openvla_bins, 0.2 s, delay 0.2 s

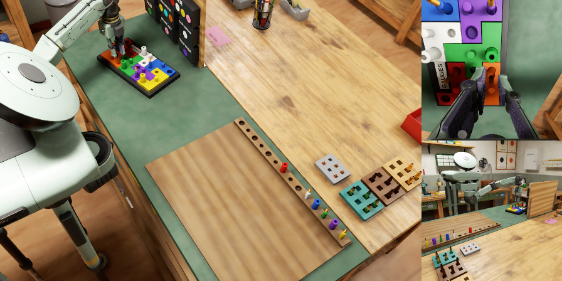R -363 -348 1577, -4 59 81, -66 59 -46, 18. Base. Camera 2079, 4 -59 -81

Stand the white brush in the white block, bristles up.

163 151 109 128 129 129 39 128 128 128
